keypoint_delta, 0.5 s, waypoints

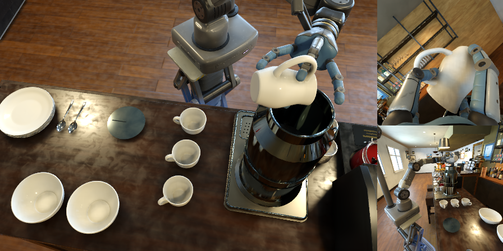R 173 440 334, -49 -12 -86, -11 99 -8, 55, tips 0 -12 123, 69 0 123, 0 57 127, -72 0 123. Camera 938, -4 87 49, 100 4 0

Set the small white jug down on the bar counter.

R356536511437599524507557522t500514491i500500500m500475500
